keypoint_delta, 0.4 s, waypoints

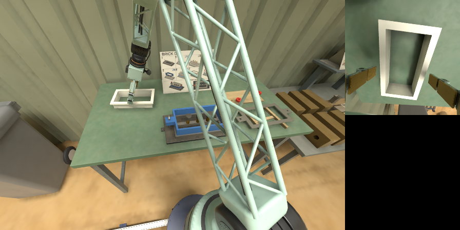R -283 578 716, -34 94 -1, 2 0 -100, 176. Base. Head -11 48. Camera 648, 0 74 67, 100 0 0

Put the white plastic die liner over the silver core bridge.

R498506499501499501501500501 B500500501 E496500
